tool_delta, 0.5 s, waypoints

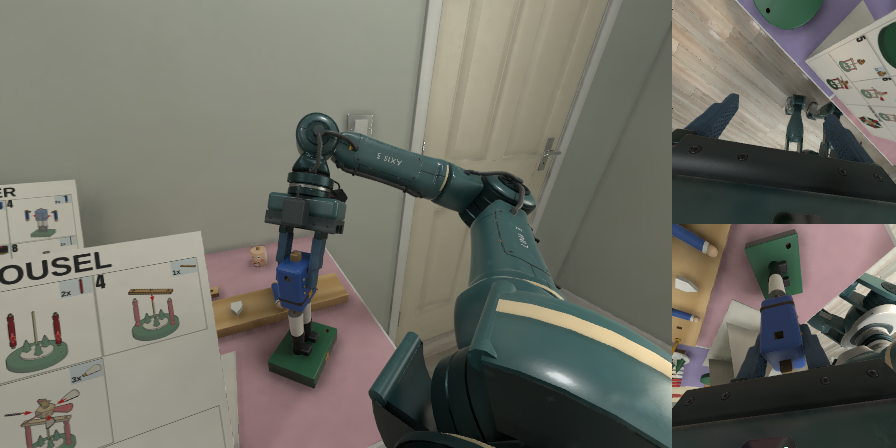R -59 232 314, -15 91 -40, 94 0 -35, 40. L -504 125 -85, 0 100 0, 62 0 78, 110. Base. Head -52 25. Camera 403, 0 42 91, 100 0 0

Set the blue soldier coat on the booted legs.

R505500511501500501460
